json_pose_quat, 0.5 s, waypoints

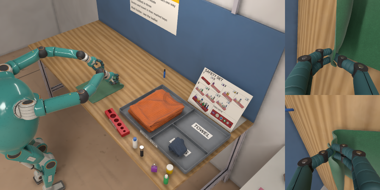R 785 -101 92, 66 16 -74, -75 9 -65, 0, tips 0 -6 143, 12 5 144, -12 8 145. L 776 117 102, 65 -13 -75, -76 -12 -64, 0, tips 0 7 143, 12 -9 145, -12 -10 146. Base. Camera -97 -1568 1488, 45 58 -68, 78 -62 -1
{"right": {"position": [0.785, -0.101, 0.092], "rotation": [0.311, -0.648, 0.671, -0.184], "gripper": 0.000, "thumb": [0.000, -0.006, 0.143], "index": [0.012, 0.005, 0.144], "middle": [-0.012, 0.008, 0.145]}, "left": {"position": [0.776, 0.117, 0.102], "rotation": [0.188, -0.686, 0.634, -0.303], "gripper": 0.000, "thumb": [0.000, 0.007, 0.143], "index": [0.012, -0.009, 0.145], "middle": [-0.012, -0.010, 0.146]}, "base": [0.000, 0.000, 0.000]}

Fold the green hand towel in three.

{"right": {"position": [0.763, -0.101, 0.073], "rotation": [0.280, -0.657, 0.680, -0.167], "thumb": [0.000, 0.009, 0.134], "index": [0.012, -0.006, 0.139], "middle": [-0.012, -0.006, 0.139]}, "left": {"position": [0.750, 0.117, 0.081], "rotation": [0.171, -0.695, 0.642, -0.277], "thumb": [0.000, -0.008, 0.135], "index": [0.012, 0.004, 0.140], "middle": [-0.012, 0.004, 0.139]}}
